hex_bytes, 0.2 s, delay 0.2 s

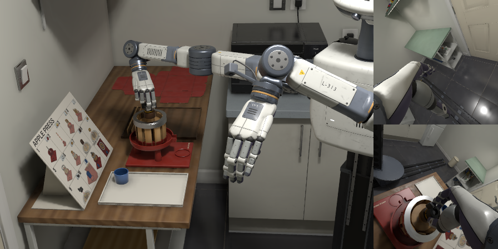R -179 831 1780, 0 100 0, 30 0 -95, 23, tips 15 26 124, 24 64 125, 5 64 125, -10 40 63, -21 39 56. L 100 582 940, 0 100 0, 59 0 81, 96, tips 15 12 123, 21 -106 124, 4 -106 125, -13 -107 122, -28 -104 102. Base. Camera 1059, -2 46 89, 100 4 0

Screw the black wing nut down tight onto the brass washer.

8007F17DD80D7F58E9EA680E85D7C77FE7DD7F68017D67EC8017FF7F07FB8017F1800800800800800800000800800800800800800800800800800800800800800800800800800
